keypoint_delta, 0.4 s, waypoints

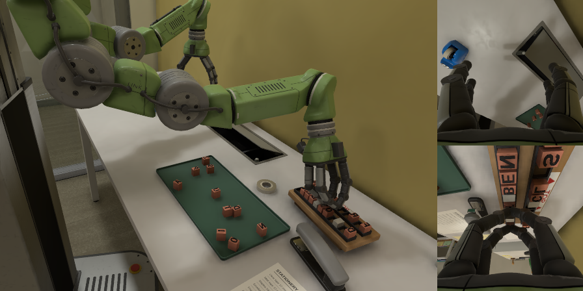R 277 423 541, 20 89 -42, 92 -2 40, 0, tips 18 -4 145, 18 5 145, -18 5 147, -18 -5 146. L -68 342 1150, 0 100 0, 95 0 -31, 126, tips 18 74 147, 18 -74 147, -18 -74 147, -18 74 147. Base. Camera 504, 3 48 88, 100 -6 0

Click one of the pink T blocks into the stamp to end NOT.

R505490502495499498495500498t501527482i500458469m500460467r500541468 L502500500499500500499500500
